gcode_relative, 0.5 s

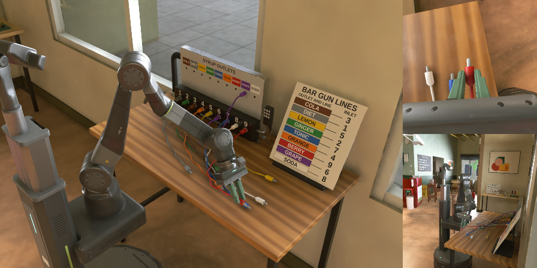R 337 -452 79, -5 -49 -87, -99 11 0, 16. Base. Camera -513 -1095 1061, 59 58 -56, 70 -72 0

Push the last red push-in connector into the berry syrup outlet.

G91 G1 X65.4 Y74.6 Z48.5 A-0.1 B0.3 C19.9 S0.3
